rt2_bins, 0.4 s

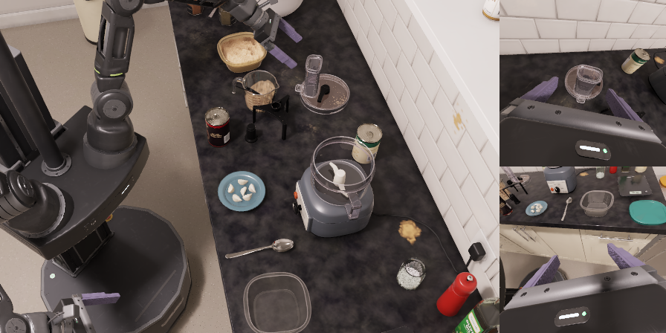R 507 -276 162, 35 64 -68, 90 -43 5, 110. L 395 674 169, 69 28 -67, 38 -93 0, 110. Camera 978 -461 1325, -32 48 -81, 84 54 -1

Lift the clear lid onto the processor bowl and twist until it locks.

0 128 128 128 128 128 128 0 148 131 99 128 128 128 0
